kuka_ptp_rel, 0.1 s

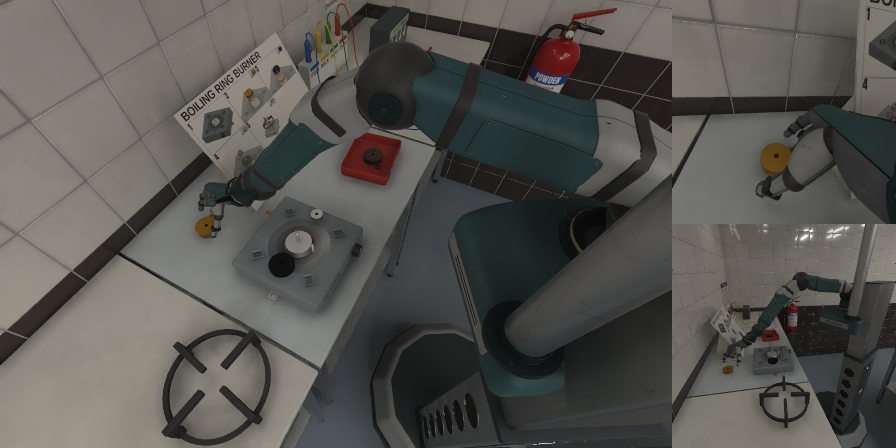R joints -67 72 70 -11 49, 327 704 58, -28 49 -82, 87 49 0, 53, tips 15 0 125, 15 94 126, 7 43 74. Torso joints 776. Base. Camera -167 387 705, 58 0 -81, -4 -100 -3

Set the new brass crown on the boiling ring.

PTP_REL {A1 0.06, A2 1.37, A3 -2.51, A4 1.12, A5 0.19}
GRIP(53.3)
